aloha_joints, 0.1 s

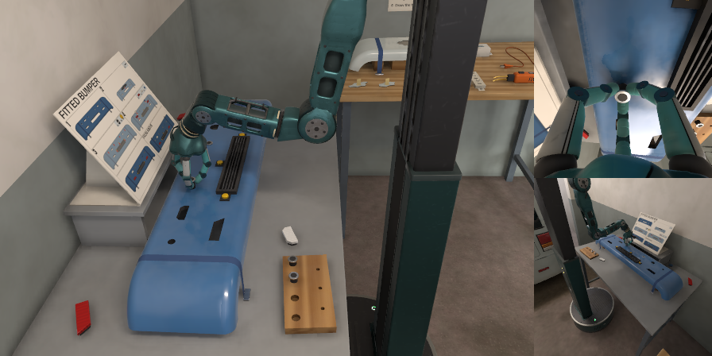R joints 3 4 100 -16 -65 -152, 477 -43 139, 6 3 -100, -88 48 -4, 15, tips 0 -16 151, 13 7 151, -15 9 151. Torso joints 837. Base. Camera 169 988 845, 8 -82 -56, -100 -6 -6
[0.054, 0.074, 1.752, -0.277, -1.138, -2.653, 0.10, 0.000, -0.016, 0.151, 0.013, 0.007, 0.151, -0.015, 0.009, 0.151, 0.837, 0.000, 0.000, 0.000]

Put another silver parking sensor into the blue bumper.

[0.053, 0.072, 1.729, -0.280, -1.115, -2.645, 0.00, 0.000, -0.009, 0.148, 0.007, 0.004, 0.149, -0.007, 0.000, 0.147, 0.837, 0.000, 0.000, 0.000]
